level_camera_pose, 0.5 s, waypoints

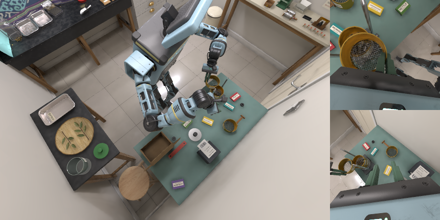R 293 808 334, 64 77 10, 14 1 -99, 34. L 301 994 637, -13 86 -50, -97 0 25, 4. Base. Camera 1168, -2 93 37, 100 2 0
R573702333564577510514501401034 L575749409487586450403500525004 B500500500

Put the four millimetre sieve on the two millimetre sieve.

R573702333564577510515501401034 L575751409487586450403500525000
